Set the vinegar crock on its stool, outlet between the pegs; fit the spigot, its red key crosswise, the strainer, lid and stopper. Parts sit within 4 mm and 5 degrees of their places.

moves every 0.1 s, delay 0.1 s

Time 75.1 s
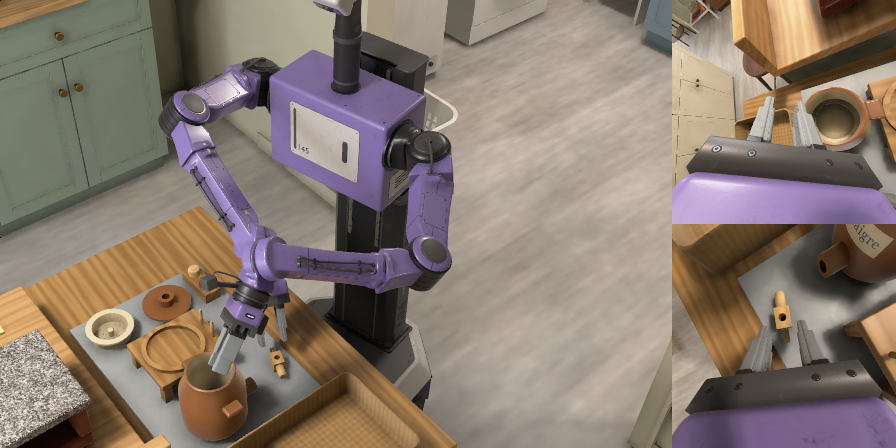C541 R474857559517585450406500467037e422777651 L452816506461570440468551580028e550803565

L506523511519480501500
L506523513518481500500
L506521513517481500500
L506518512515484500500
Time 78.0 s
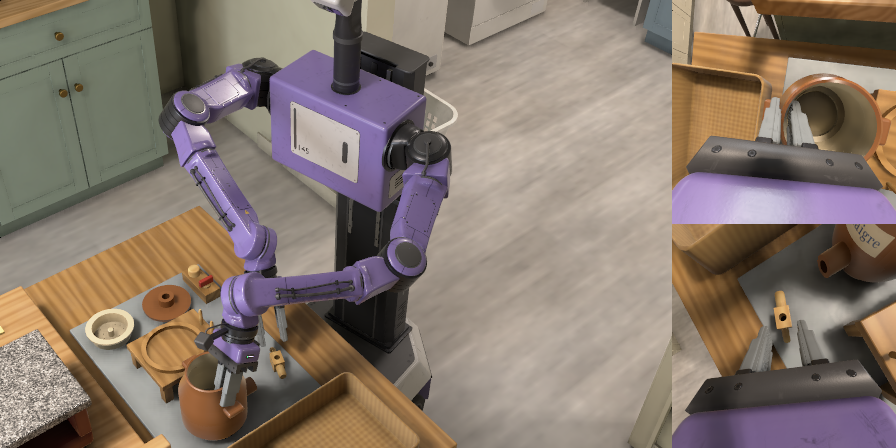C541 R474857559517585450406500467037e422777651 L453840507480587456438523575014e538807568

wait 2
L500497499
L500492499
L500482499
L500470500
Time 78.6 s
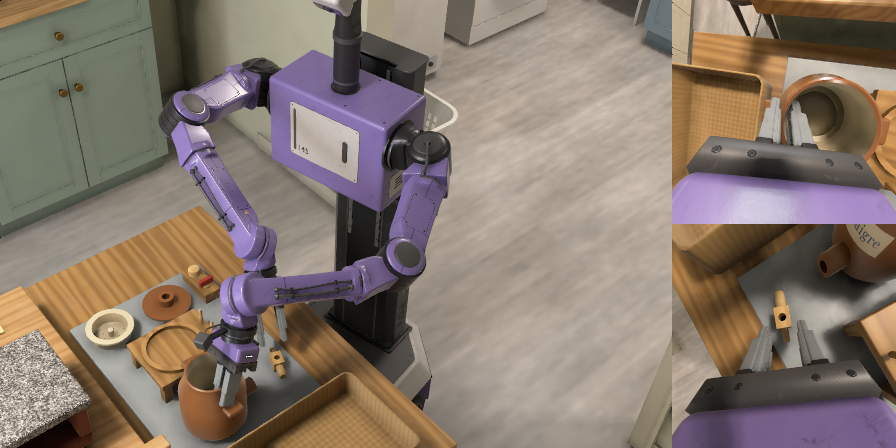C541 R474858559517585450406500467037e422777651 L453840507480588456438523575014e538807568

L500454501
L500444503
L499434505
L496433508
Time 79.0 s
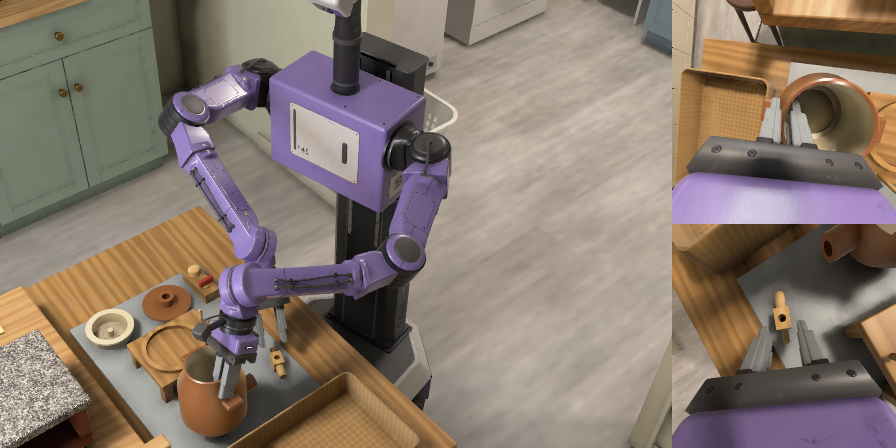C541 R474858559517585450406500467037e422777651 L453831506480588456438524575014e537802568

L489440518
L480452529
Re500499500 L472468541e480486508
L466481548
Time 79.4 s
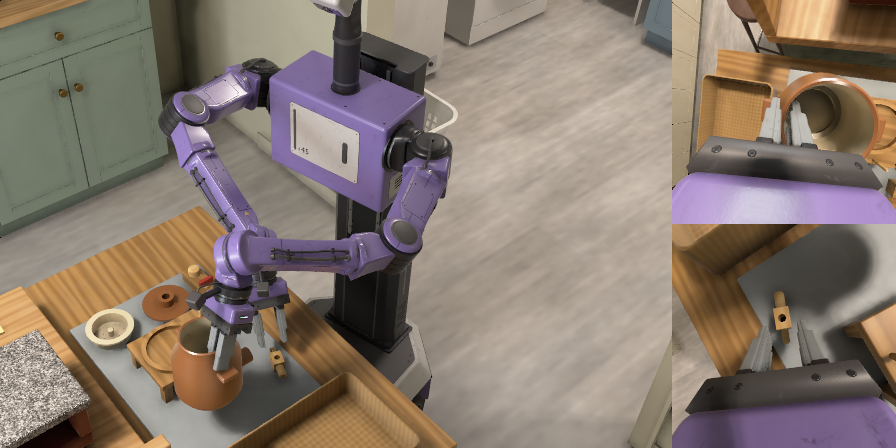C541 R474858558517585450406500467037e422777651 L451814510480588456438524575014e534792568

L463491553501500500500
L462495554
L463497553
L465499551501501501500
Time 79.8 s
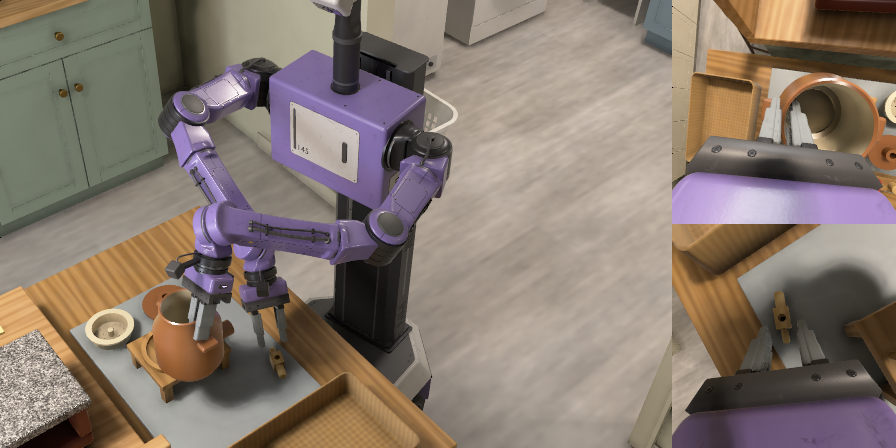C541 R474858559517585450406500467037e422777651 L440810523481588456438524575014e527790571

L472507543
L480515532
L489518519
L495516510
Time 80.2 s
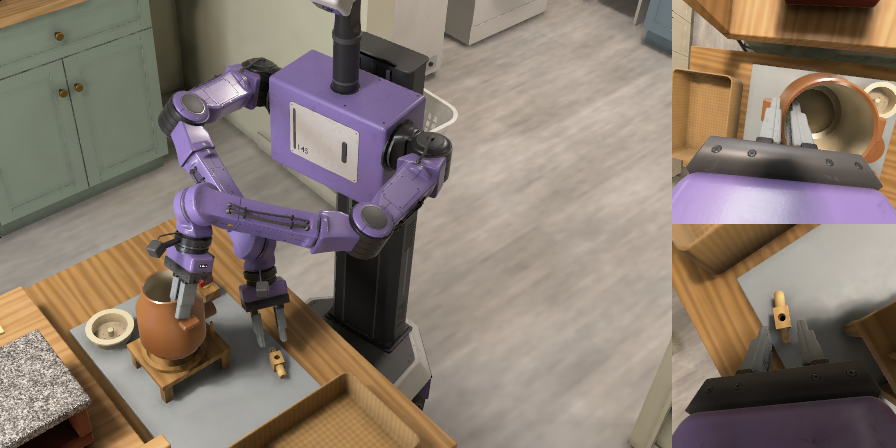C541 R474858559517585450406500467037e422777651 L431812537480588456438524575014e520790574

hold
hold
hold
hold
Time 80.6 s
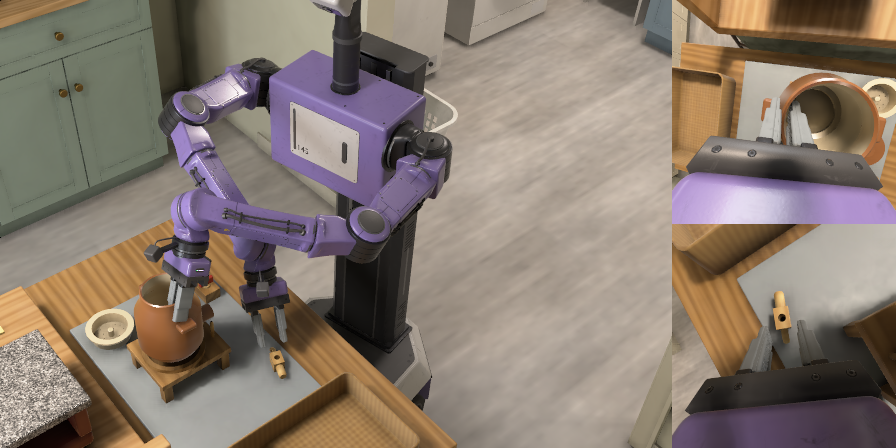C541 R474858559517585450406500467037e422777651 L429817539480588456439524575014e520792575

L501497502501500502500
hold
hold
hold
L500498502503500501500
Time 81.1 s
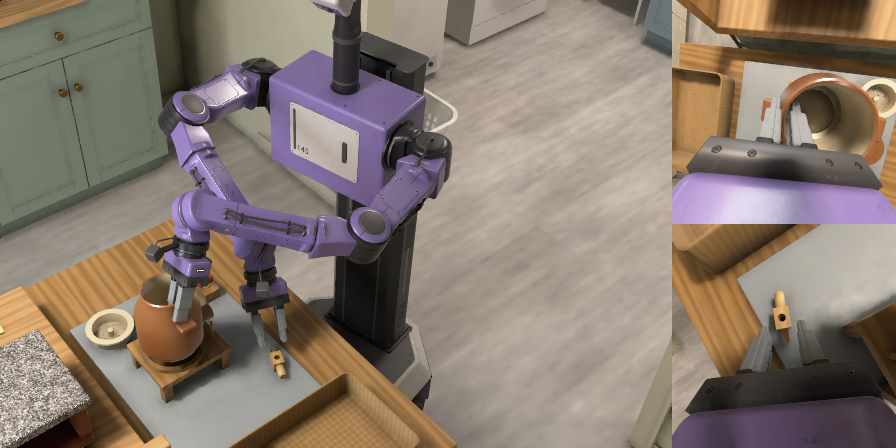C541 R474858559517585450406500467037e422777651 L429817539480588456438523575014e520793574

L500500502504500501500
L500505503505500501500
L500510503505500501500
L500514503
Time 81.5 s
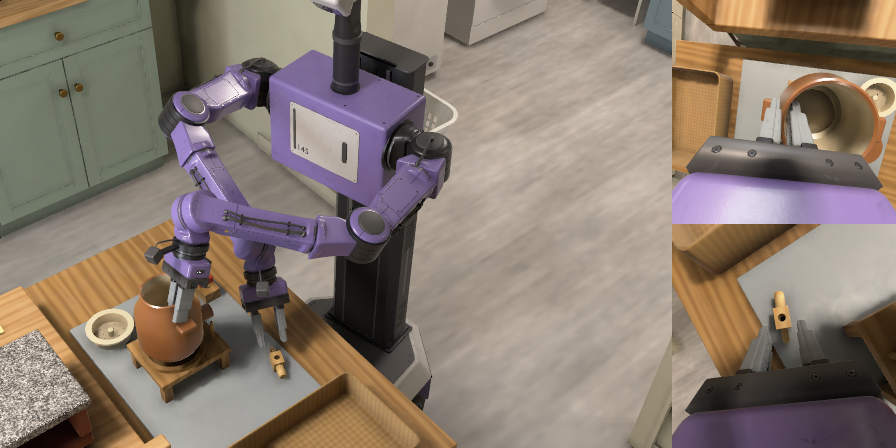C541 R474858559517585450406500467037e422777651 L429818539480589458438522576014e520793575

L501516503
L501515502
L501511501502500501500
L501506501
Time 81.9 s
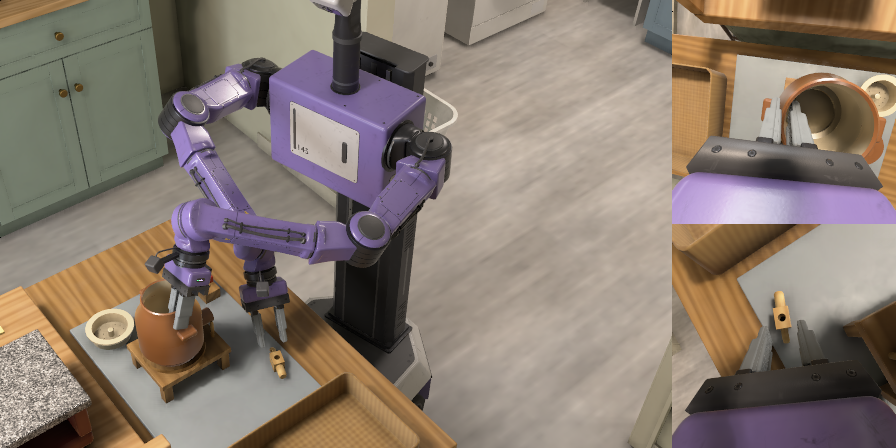C541 R474858559517585450406500467037e422777651 L429823539480590460438520576014e520796574

hold
hold
hold
L500497501501500501500
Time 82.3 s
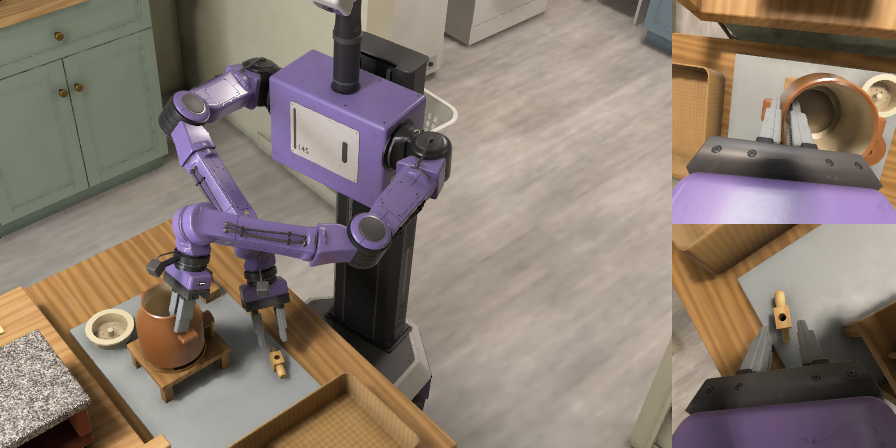C541 R474858559517585450406500467037e422777651 L429825539479590461438519576014e520797574

hold
hold
hold
L501497501501500501500
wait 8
L501500501500500500516
L500501501
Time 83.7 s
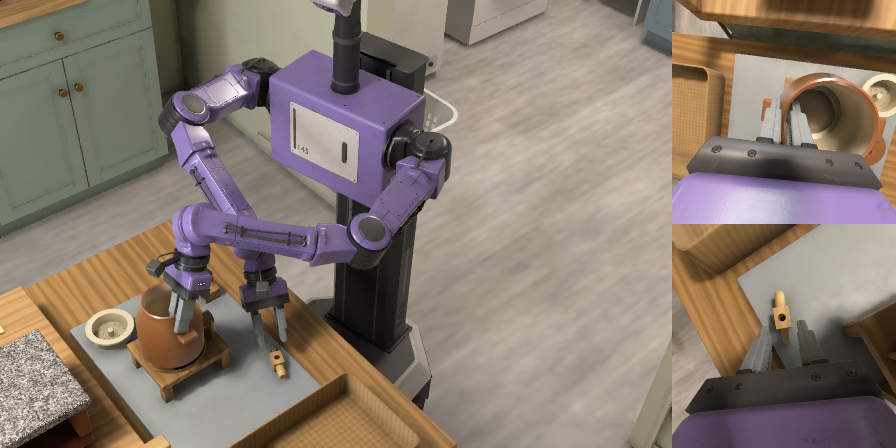C541 R474858559517585450406500467037e422777651 L429825539480590461438519576014e521797574

L500503502
hold
hold
hold
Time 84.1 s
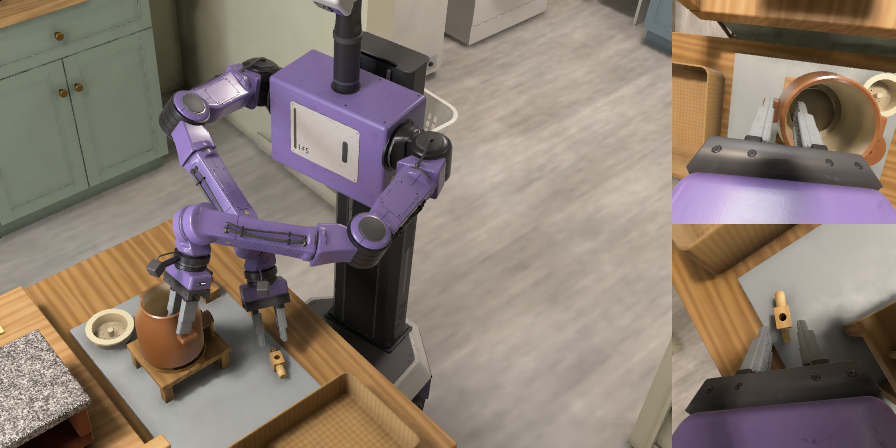C541 R474857559517585450406500467037e422777651 L429825539480590461438519576030e520797574

hold
R501502499 L501498502
R502506497 L502494503
R503512494 L503486507
R504517491 L505477510
R505520488 L505466515501500501500
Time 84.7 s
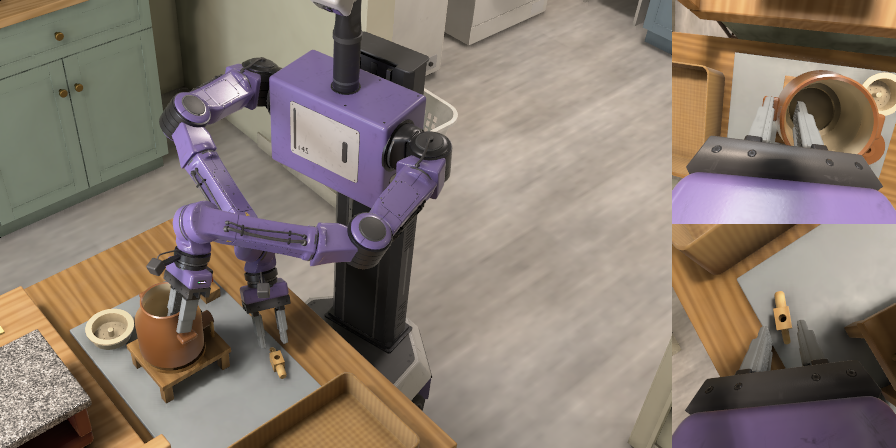C541 R474859558517585450406500467037e423778650 L429824540480590461438519576030e521796574

R505521488 L502460518502500502540
R504518489500500500500 L491462519505500506540
R503513492 L480471517508499510540
L472482514509499512514
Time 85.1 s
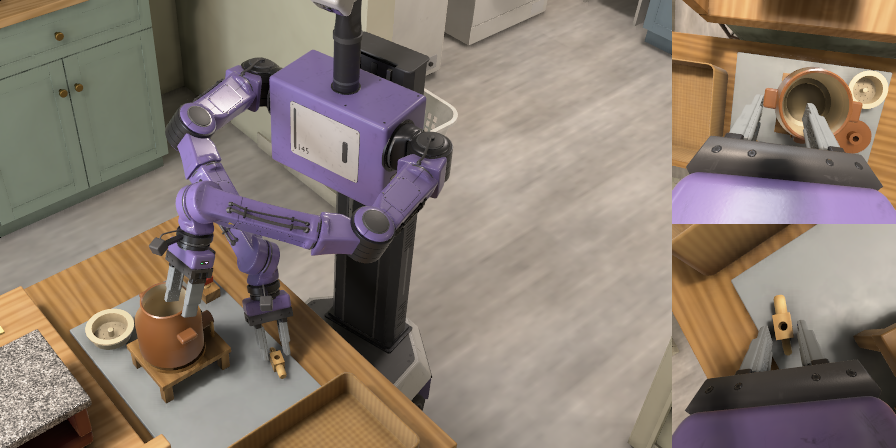C541 R476865555517585450406500467037e426783647 L430814544478590462438517577069e521791574

R501504498500500500463 L472489509508499511500
L477495506506500509500
L484497503504500506500
L491499502502500504500
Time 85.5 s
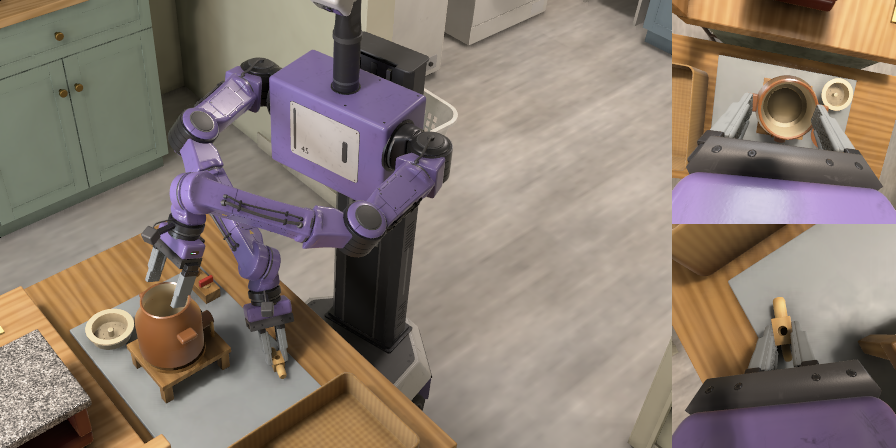C541 R476867553517585450406500467023e427785646 L422809548468590469436503577083e517791576

hold
L498500501
hold
hold
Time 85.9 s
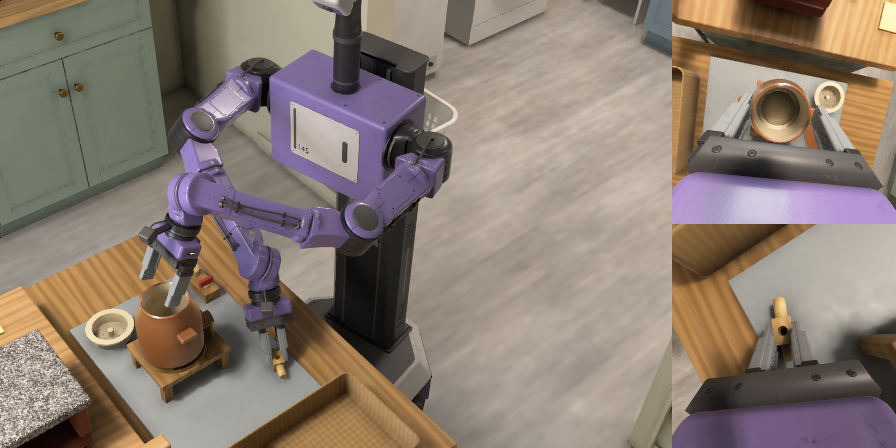C541 R476867554517585450406500467023e427785646 L420809548465589471436500577083e516791577

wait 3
R500496500
R500490500
R499479501500501500500
R498469502500503500500
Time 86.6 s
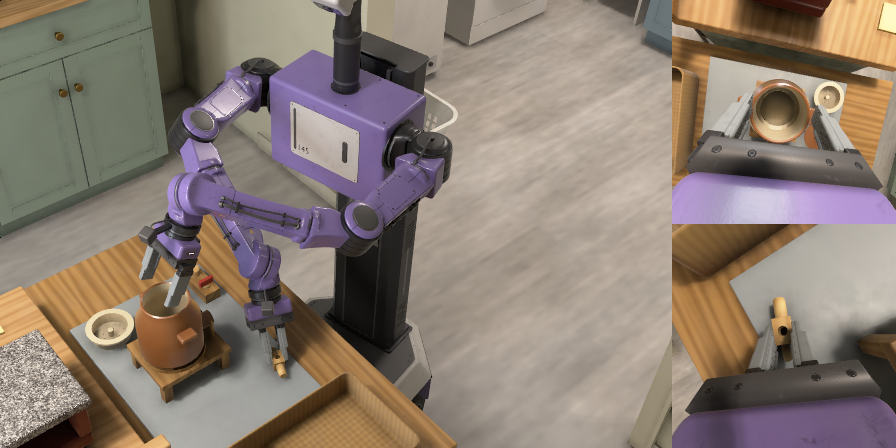C541 R476866554517585450406500467023e427785646 L420809548465589471436500577083e516791577

R494466506500510500500
R490469510500516500500
R486476514500522500500
R484482516500525500500
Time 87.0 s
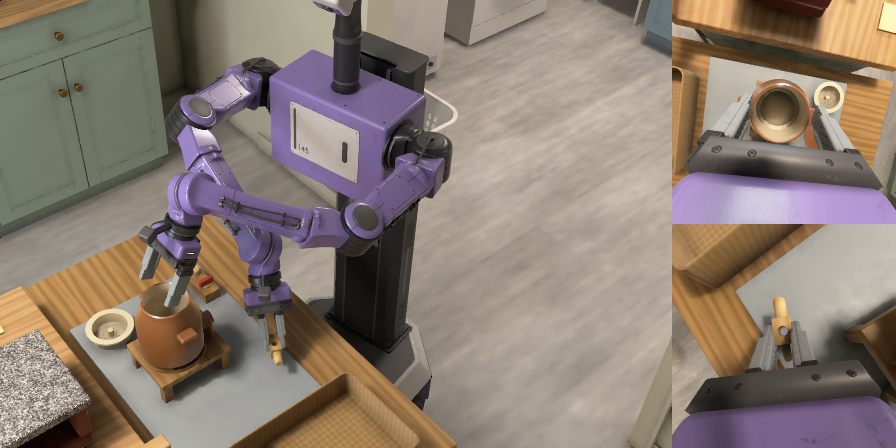C541 R474856555513585449403500476023e426778648 L420809548465589471436500577083e516791577

R483486518500527500500
R483488518500528500500
R483488519500528500500
R483489519500528500500e510475506
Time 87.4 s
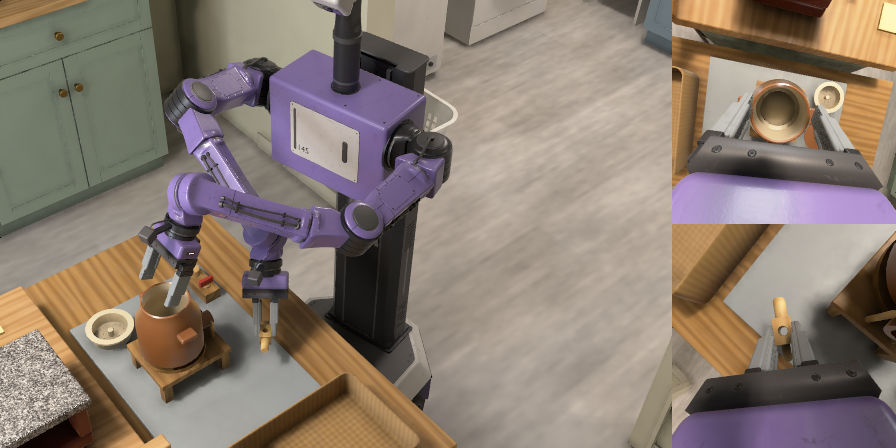C541 R469852560499585447400500503023e427769651 L420809548465589471436500577083e516791577

R483489519500528500500
R483488519500528501500 L500500500
R483488520500528501500 L500503500
R483488520500528501500 L500507500
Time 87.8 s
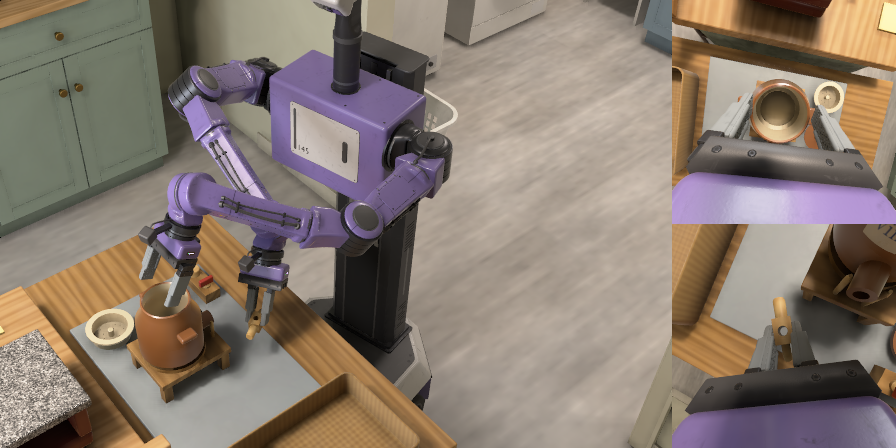C541 R464848566484585450405500531023e429762653 L420809548465589471436500577083e516791577

R483489521500528500500 L500513500
R483489520501528500500 L500517500
R483489520501528500500 L500518499
R484490518501526500500 L501517500
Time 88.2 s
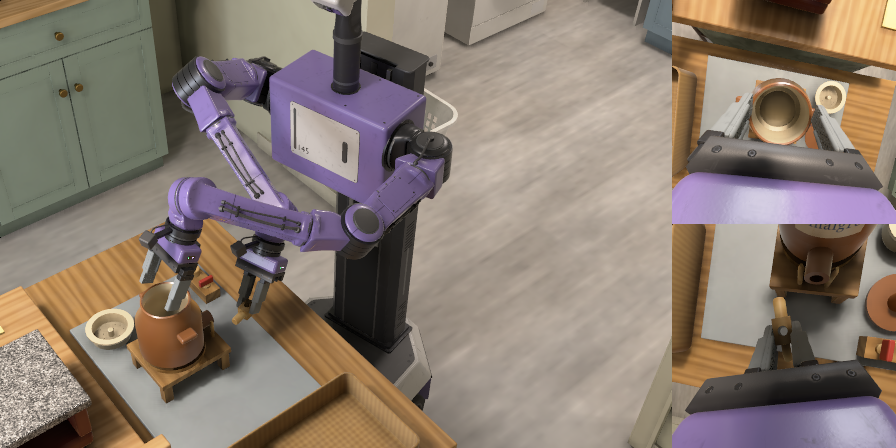C541 R459845572470585456418500557023e432757654 L420812548465589471436500577083e516793577

R481495512500522500500 L501514500
R479502504500517500500 L500513500
R479507498500512500500 L500514500e499512501
R483509494 L500516500e500512501
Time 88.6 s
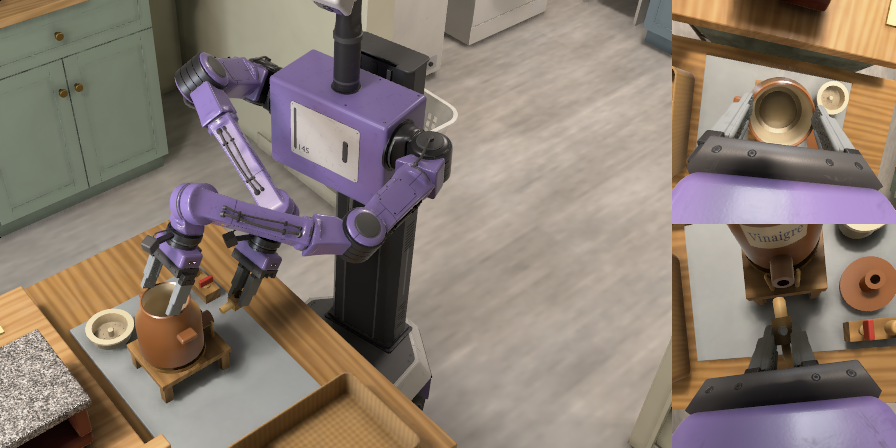C541 R454844575461585464433500574023e433755655 L420815548464588470436500577083e517795576

R489507494 L500517500
hold
hold
hold
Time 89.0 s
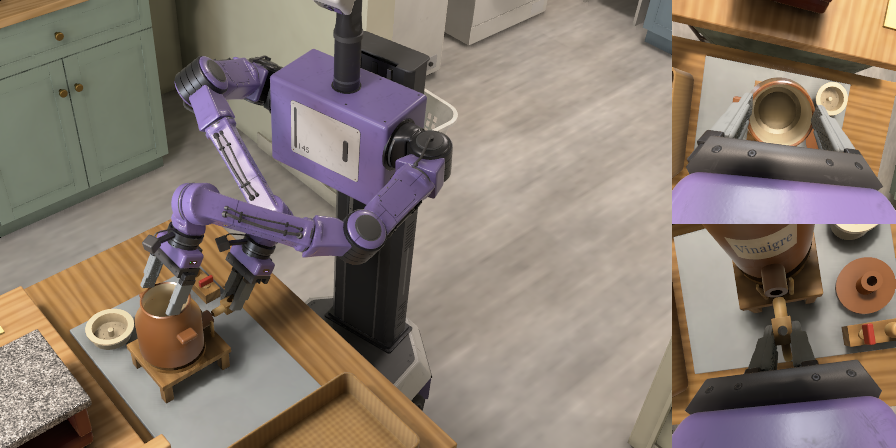C541 R450845574459585466436500577023e433757654 L420815549463588469436500577083e517797576

hold
hold
hold
R498501496
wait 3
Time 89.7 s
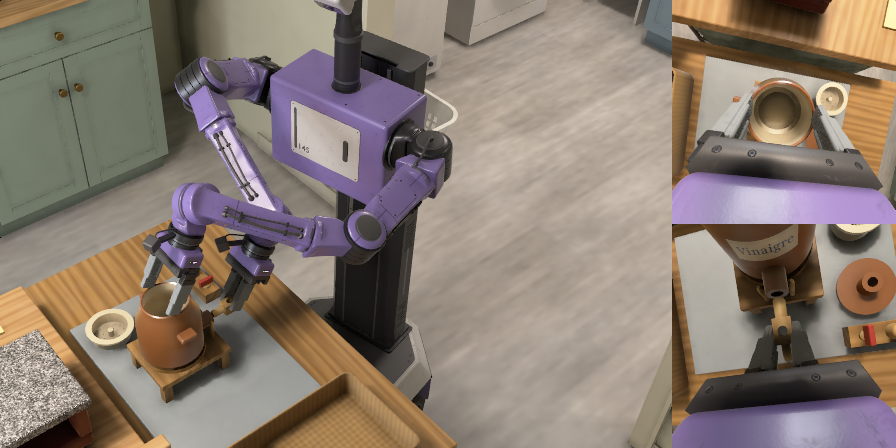C541 R450845574459585466436500577023e433757653 L420815549463588469436500577083e517797576

hold
R497502497
R495502495
R493502493
R491502492500499500500
R491502492
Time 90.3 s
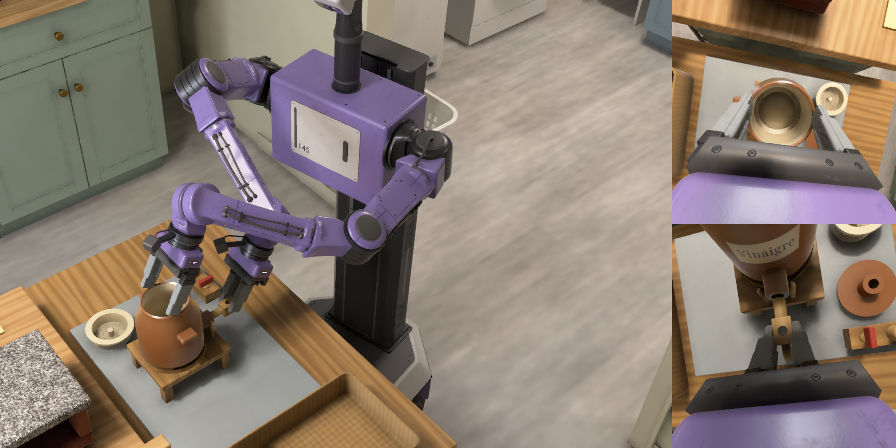C541 R449846573459585466436500577023e432758653 L420815549463588469436500577083e517797576

R492501493
R493502494
hold
hold
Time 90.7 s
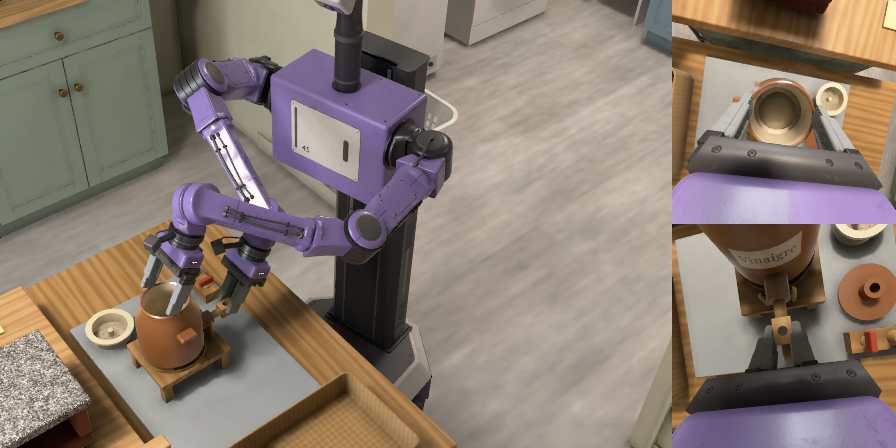C541 R448846572460585466435500576023e432759653 L420815549462587469436499577083e517797576

hold
R492502493
R490502491
R486502488
R484502486
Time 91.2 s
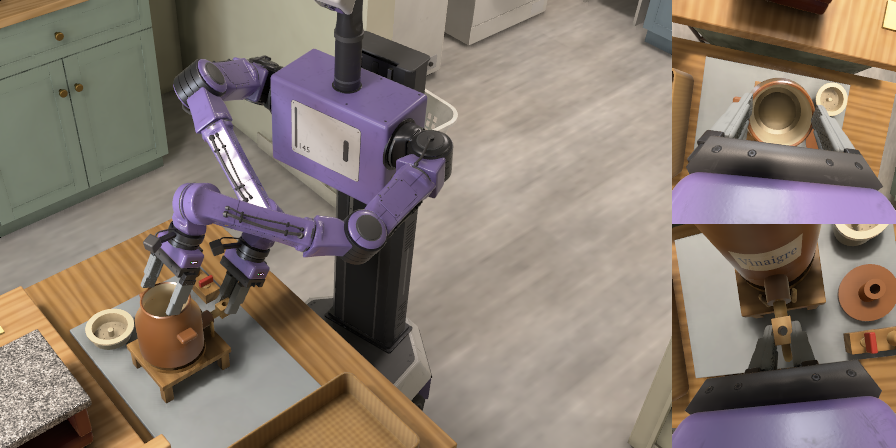C541 R448846572460585466435500576023e432759653 L420815549462587469436499577083e517797576

R481503484
R478503482
R478504482498500503500
R479504483497500503500
